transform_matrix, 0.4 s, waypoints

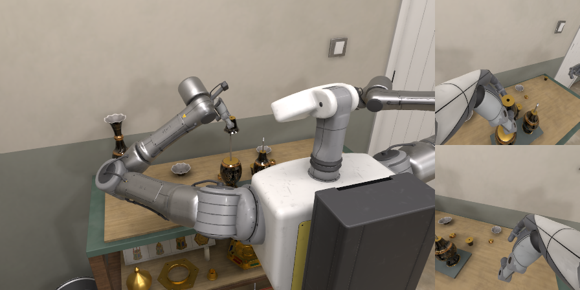R 531 -324 1035, 1 50 -87, 100 0 1, 25, tips 15 22 122, 17 80 124, 7 47 80, -11 43 71. L 531 58 1105, -10 -56 -82, -99 17 0, 18, tips 16 -26 122, 17 -73 124, 7 -48 68, -11 -47 60. Base. Camera -466 381 1593, 85 -23 -48, -27 -96 -3
right matrix: 0.000 1.000 0.008 0.531 0.866 -0.004 0.500 -0.324 0.500 0.007 -0.866 1.035; gripper: 0.025; thumb: 0.015 0.022 0.122; index: 0.017 0.080 0.124; middle: 0.007 0.047 0.080; ring: -0.011 0.043 0.071
left matrix: -0.139 -0.986 -0.097 0.531 -0.808 0.169 -0.565 0.058 0.573 0.000 -0.819 1.105; gripper: 0.018; thumb: 0.016 -0.026 0.122; index: 0.017 -0.073 0.124; middle: 0.007 -0.048 0.068; ring: -0.011 -0.047 0.060
base: 0.000 0.000 0.000

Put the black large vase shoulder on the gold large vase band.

right matrix: 0.000 1.000 0.007 0.531 0.866 -0.004 0.499 -0.324 0.499 0.006 -0.866 1.035; middle: 0.007 0.047 0.079
left matrix: -0.137 -0.986 -0.096 0.532 -0.808 0.167 -0.566 0.058 0.574 0.000 -0.819 1.039; gripper: 0.003; thumb: 0.015 -0.034 0.120; index: 0.019 -0.065 0.121; ring: -0.011 -0.046 0.060
